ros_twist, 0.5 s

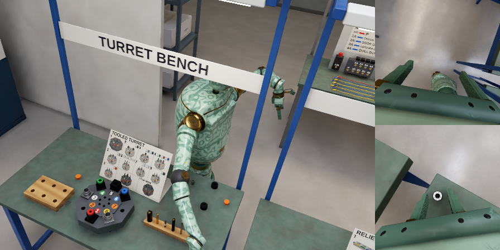R 480 -716 39, 39 -29 -88, -57 -82 1, 43. L 338 368 330, 31 11 -94, 30 -95 -1, 110. Base. Camera 760 -1367 1511, -42 65 -63, 81 59 7

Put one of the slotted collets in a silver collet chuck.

right_twist: {linear: {x: 0.002, y: 0.002, z: -0.005}, angular: {x: 0.00, y: 0.00, z: 0.00}}
right_gripper: {position: 0.043}
left_twist: {linear: {x: 0.000, y: 0.000, z: 0.000}, angular: {x: 0.00, y: 0.00, z: 0.00}}
left_gripper: {position: 0.110}
cmd_vel: {linear: {x: 0.000, y: 0.000}, angular: {z: 0.000}}
